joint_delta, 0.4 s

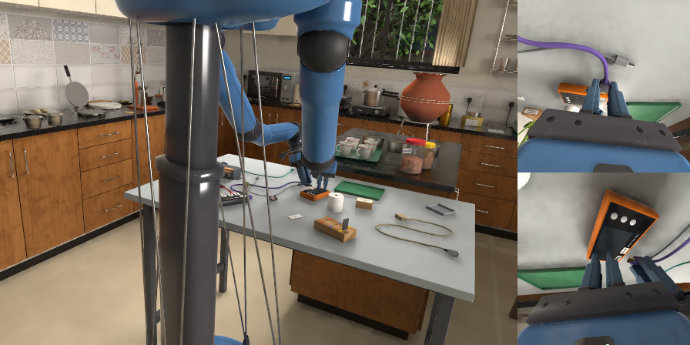R joints -33 29 63 -1 -66 2, 607 120 41, 37 23 -90, -51 86 1, 14. L joints 9 32 57 25 -93 -99, 613 209 33, 0 -43 -90, 100 1 0, 19. Torso joints 705. Base. Camera -649 -778 556, 67 68 -30, 72 -69 6

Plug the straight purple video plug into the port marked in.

R500505457500537500500 L496509460502531490481 B500500500
